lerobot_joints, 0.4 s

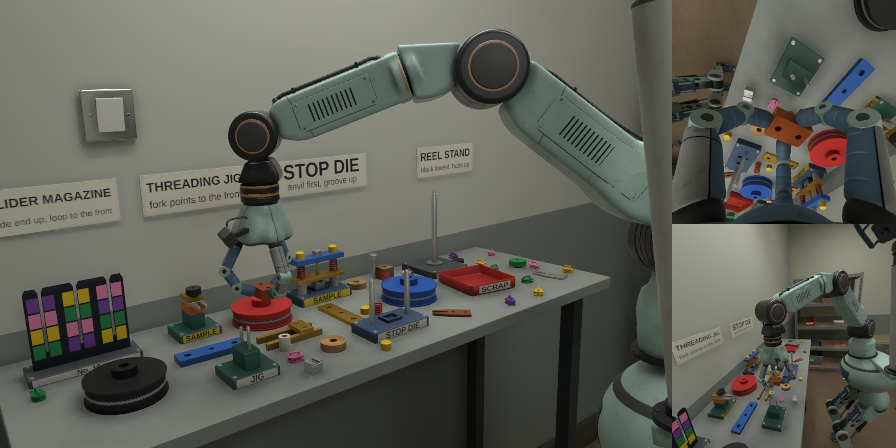R joints -42 36 67 -7 70 54, 451 394 126, 1 -1 -100, 98 -18 1, 31, tips 0 -22 131, 20 11 132, -22 12 132. Torso joints 259. Base. Camera -243 922 414, 70 -69 -20, -71 -70 -4
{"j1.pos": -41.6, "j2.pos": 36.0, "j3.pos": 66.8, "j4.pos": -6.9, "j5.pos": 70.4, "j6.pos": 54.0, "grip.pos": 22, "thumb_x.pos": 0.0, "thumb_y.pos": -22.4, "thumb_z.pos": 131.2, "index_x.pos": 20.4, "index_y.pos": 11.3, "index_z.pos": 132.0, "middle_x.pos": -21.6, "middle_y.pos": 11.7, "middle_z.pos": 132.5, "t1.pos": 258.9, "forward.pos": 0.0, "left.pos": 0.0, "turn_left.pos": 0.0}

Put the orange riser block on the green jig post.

{"j1.pos": -43.9, "j2.pos": 40.9, "j3.pos": 61.9, "j4.pos": -7.1, "j5.pos": 70.0, "j6.pos": 57.4, "grip.pos": 11, "thumb_x.pos": 0.0, "thumb_y.pos": -19.4, "thumb_z.pos": 130.1, "index_x.pos": 7.5, "index_y.pos": 10.1, "index_z.pos": 125.9, "middle_x.pos": -7.4, "middle_y.pos": 7.6, "middle_z.pos": 124.5, "t1.pos": 259.0, "forward.pos": 0.0, "left.pos": 0.1, "turn_left.pos": 0.0}
